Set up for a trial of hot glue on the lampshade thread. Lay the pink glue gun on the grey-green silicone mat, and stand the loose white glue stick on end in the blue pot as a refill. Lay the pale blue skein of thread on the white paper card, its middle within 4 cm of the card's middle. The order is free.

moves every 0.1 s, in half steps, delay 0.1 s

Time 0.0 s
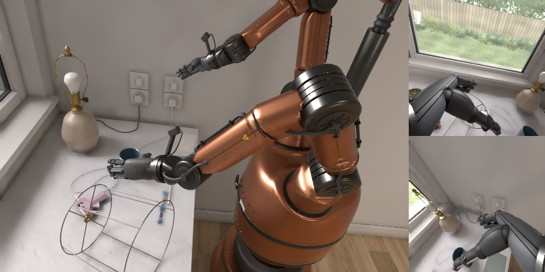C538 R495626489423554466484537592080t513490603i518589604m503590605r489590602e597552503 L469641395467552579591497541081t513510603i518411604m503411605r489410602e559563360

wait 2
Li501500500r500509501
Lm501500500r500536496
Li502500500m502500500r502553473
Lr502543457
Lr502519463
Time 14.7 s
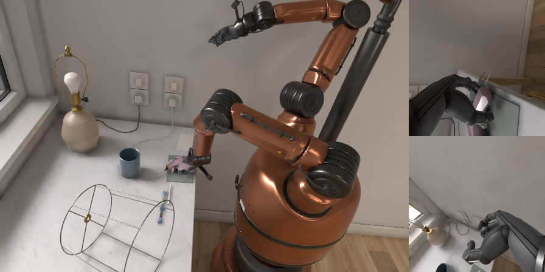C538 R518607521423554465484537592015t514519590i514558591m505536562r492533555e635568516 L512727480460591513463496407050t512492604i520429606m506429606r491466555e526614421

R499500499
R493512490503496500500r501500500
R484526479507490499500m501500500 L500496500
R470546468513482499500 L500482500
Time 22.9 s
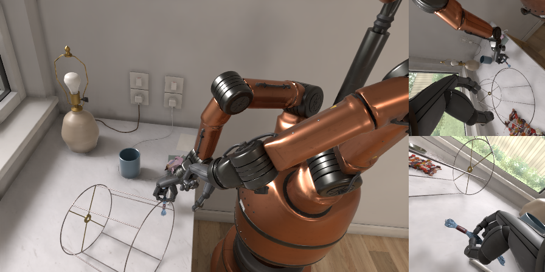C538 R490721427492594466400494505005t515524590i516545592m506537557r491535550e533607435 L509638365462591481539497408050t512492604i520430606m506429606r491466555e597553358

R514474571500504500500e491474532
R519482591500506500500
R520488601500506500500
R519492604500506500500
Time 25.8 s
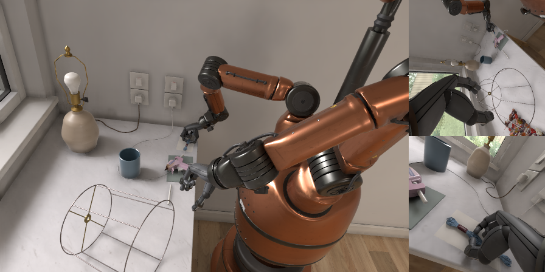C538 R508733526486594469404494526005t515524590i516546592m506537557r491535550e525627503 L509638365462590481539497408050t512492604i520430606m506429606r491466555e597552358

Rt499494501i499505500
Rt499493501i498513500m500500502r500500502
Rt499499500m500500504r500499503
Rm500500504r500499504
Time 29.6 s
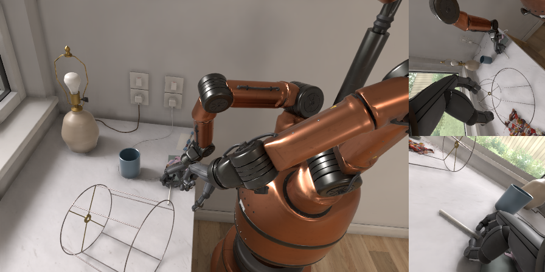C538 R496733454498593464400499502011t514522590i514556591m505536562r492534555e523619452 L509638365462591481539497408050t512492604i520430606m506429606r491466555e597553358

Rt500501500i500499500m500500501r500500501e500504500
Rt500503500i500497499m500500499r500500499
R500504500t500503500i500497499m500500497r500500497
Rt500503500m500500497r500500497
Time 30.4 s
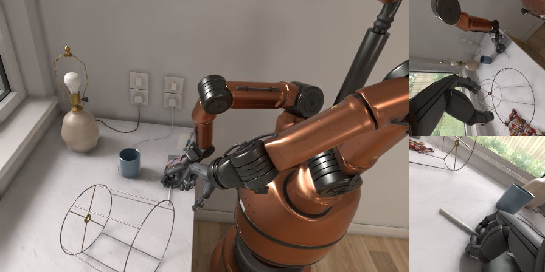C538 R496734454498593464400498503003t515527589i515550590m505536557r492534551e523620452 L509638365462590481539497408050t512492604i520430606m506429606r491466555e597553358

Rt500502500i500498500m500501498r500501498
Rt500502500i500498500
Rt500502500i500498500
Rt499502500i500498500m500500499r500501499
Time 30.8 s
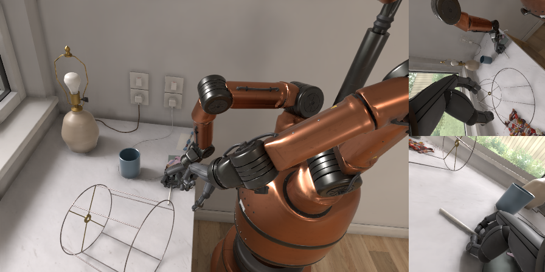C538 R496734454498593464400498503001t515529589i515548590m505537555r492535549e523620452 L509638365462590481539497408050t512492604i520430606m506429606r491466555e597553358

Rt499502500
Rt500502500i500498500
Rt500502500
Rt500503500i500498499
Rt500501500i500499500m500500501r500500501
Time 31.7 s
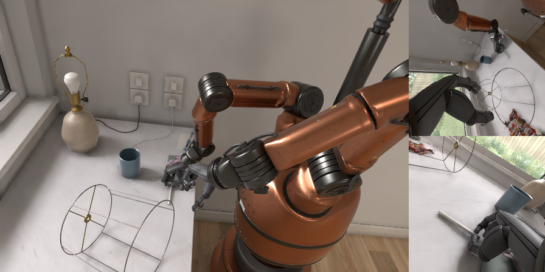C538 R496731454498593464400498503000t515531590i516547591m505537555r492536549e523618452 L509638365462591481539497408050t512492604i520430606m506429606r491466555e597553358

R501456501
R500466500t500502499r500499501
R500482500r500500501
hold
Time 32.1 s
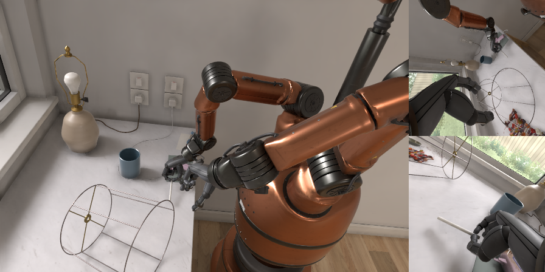C538 R496723454497593464400498502000t515531590i515547592m506537556r492534550e525609453 L509638365462590481539497408050t512492604i520430606m506429606r491466555e597553358

R500498500
hold
R500496500
R497482500503500500500
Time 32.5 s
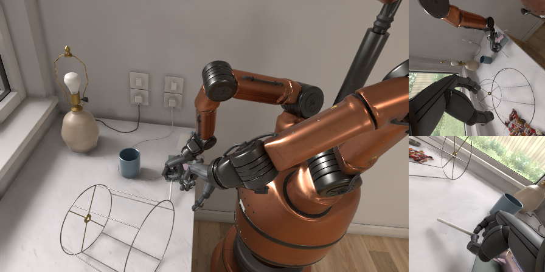C538 R496723454498593464400498502000t515531590i516547592m506537556r492535550e525609453 L509638365462590481539497408050t512492604i520430606m506429606r491466555e597553358

R492466500506498500500
R475452496515496502500e524452470
R456446494527494503500e535448452
R444448492534494504500e539456445
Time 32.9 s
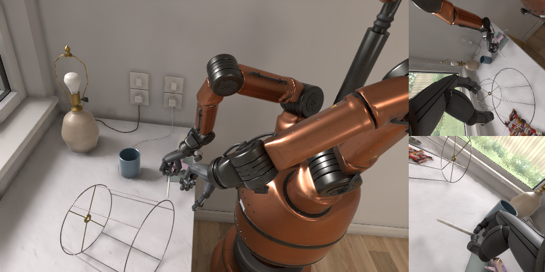C538 R492715453497596472400497500000t515531590i516547592m506537556r492535550e528602450 L509638365462590481539497408050t512492604i520430606m506429606r491466555e597553358

R441454492537494504500e538470446
R439456493537492504500e536480448
R441456495537492504500e533490451
R445458499537492504500e530498453
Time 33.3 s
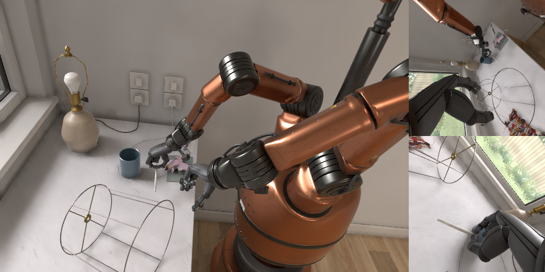C538 R479706453495600498400495494000t515531590i516547592m506537556r492535550e536595439 L509638365462590481539497408050t512492604i520430606m506429606r491466555e597553358

R447460505537492504500
R451462515537492504500
R454462521535492506500
R458464525535492506500t500502499
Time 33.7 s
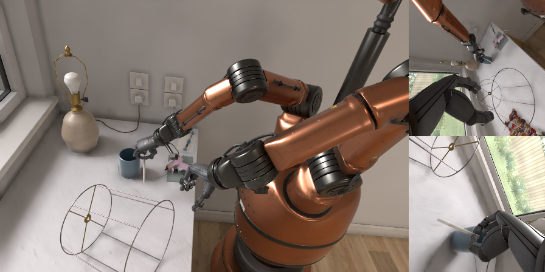C538 R468697455491597524401494486000t515531590i515547592m506537556r492535550e541595431 L509638365462590481539497408050t512492604i520430606m506429606r491466555e597553358

R460466531537494504500i500497499
R464468538537494504500t501503499
R467468541537492504500
R468470545537492504500i501497498
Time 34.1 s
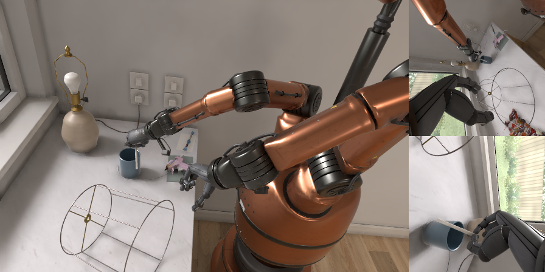C538 R459690463486587548402495479000t515531590i515547592m506537556r492535550e543600425 L509638365462590481539497408050t512492604i520430606m506429606r491466555e597553358

R471470551537492504500t500504498i501496498r500500499
R474472551535492506500i501497498
R477476546531494504500i500496498m500500499
R481482536524496502500
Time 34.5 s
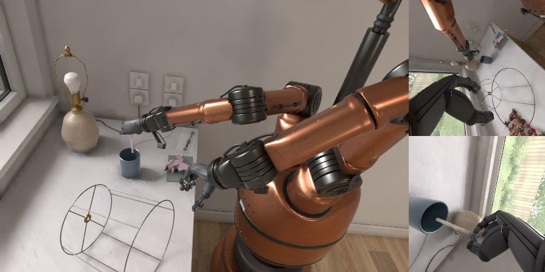C538 R453683474480570568404498473000t515532590i516547592m506537556r492535550e543608421 L509638365462590481539497408050t512492604i520430606m506429606r491466555e597553358

R488488525517496504500r500501499
R495494513t501503499i501497499
R500498503503500500500m500500501r500500501
hold
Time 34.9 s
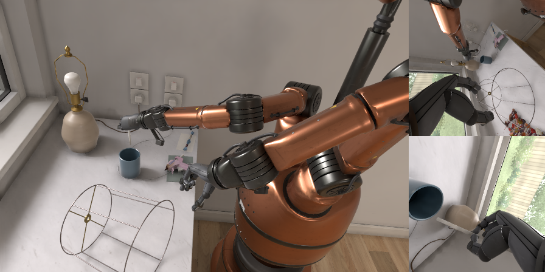C538 R450681479477563574404500471000t515531590i516546592m506537556r492536549e542614420 L509638365462590481539497408050t512492604i520430606m506429606r491466555e597553358

hold
R502514496
R502532490
R502556487
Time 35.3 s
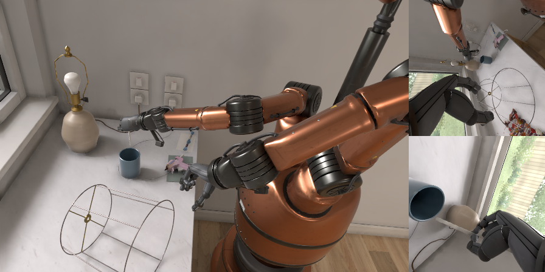C538 R450683478477563574404500471000t515532591i516546592m506537557r492535550e542615420 L509638365462590481539497408050t512492604i520430606m506429606r491466555e597553358

R501574489
R502584493
R500580497
R500562500
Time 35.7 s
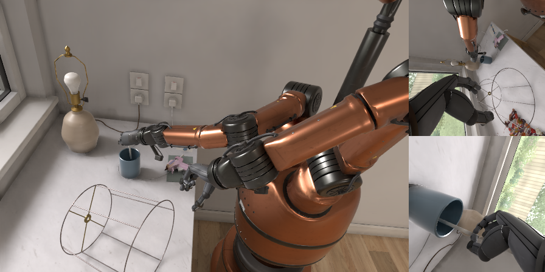C538 R451699477478563575404500471000t515532591i516546592m506537557r492535550e542629418 L509638365462590481539497408050t512492604i520430606m506429606r491466555e597553358

R500542500
R501528499
R500520500
R500512500
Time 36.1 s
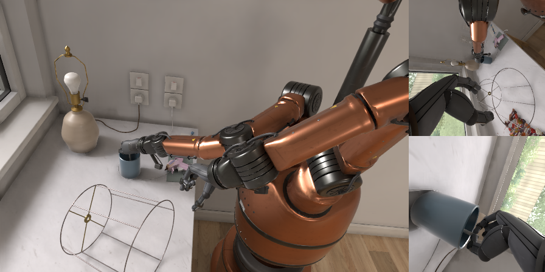C538 R451708476478563575404500471000t515532591i516546592m506537557r492535550e542639419 L509638365462590481539497408050t512492604i520430606m506429606r491466555e597553358

hold
hold
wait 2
Rt500502499i500498499
Rt500501500i500499500
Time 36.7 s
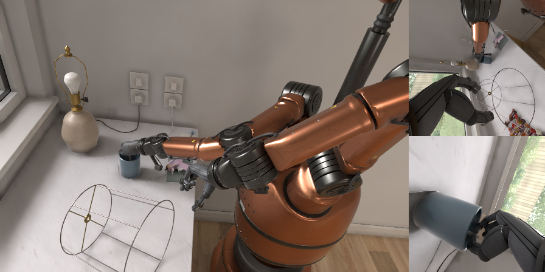C538 R451709476478563574404500471000t515532591i516546592m506537557r492535550e543640419 L509638365462590481539497408050t512492604i520430606m506429606r491466555e597553358

Rt500499500i500501500
Rt500496500i500503500
Rt500494500i500506500
Rt500492501i499509500m500500503r500499502
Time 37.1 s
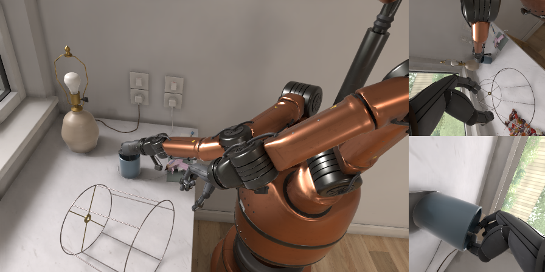C538 R451709476478563574404500471001t515529591i516548592m506537557r492535550e542640419 L509638365462590481539497408050t512492604i520430606m506429606r491466555e597553358

Ri499507499m500500504r500499504
Rt500497499i499504499m500500504r500499504
Rt499499499m500500503
Rr500500502
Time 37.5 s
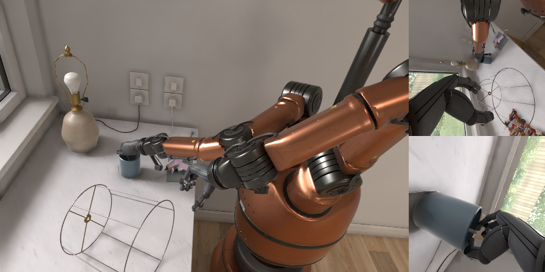C538 R451709476478563574404500471011t515523591i515556591m506537561r492534554e542640419 L509638365462590481539497408050t512492604i520430606m506429606r491466555e597553358

R501496501
R500484500
R502468496
R506446483
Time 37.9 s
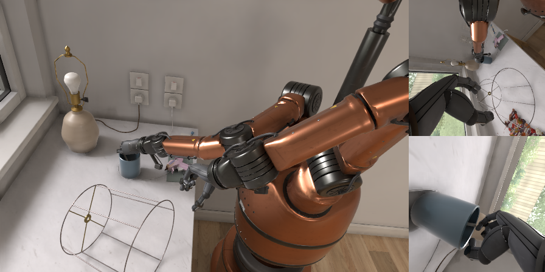C538 R450707476478563574404500471011t514523590i515556591m506537562r492534556e542639419 L509638365462590481539497408050t512492604i520430606m506429606r491466555e597553358

R511432471
R513426461
R513432458
R510448466
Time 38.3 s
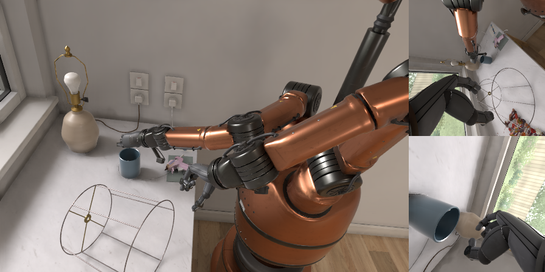C538 R453692470477563574404500471011t514523590i515556591m506537562r492534556e545626415 L509638365462590481539497408050t512492604i520430606m506429606r491466555e597553358

R507466478500500500500
R503482489
R502494496
hold
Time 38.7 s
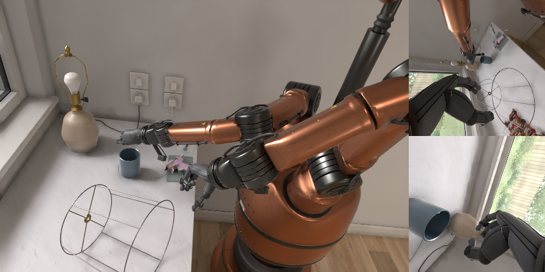C538 R454686465477563574404500471011t514523590i515556591m506537562r492534556e549618413 L509638365462590481539497408050t512492604i520430606m506429606r491466555e597553358

hold
hold
hold
hold
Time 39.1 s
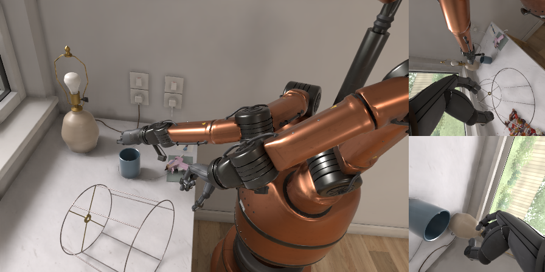C538 R454686465477563574404500471011t514523590i515556591m506537562r492534556e549618413 L509638365462590481539497408050t512492604i520430606m506429606r491466555e597553358

hold
hold
hold
hold
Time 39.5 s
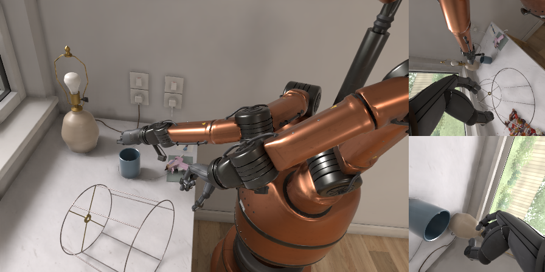C538 R454686465477563574404500471011t514523590i515556591m506537562r492534556e549618413 L509638365462590481539497408050t512492604i520430606m506429606r491466555e597553358

done
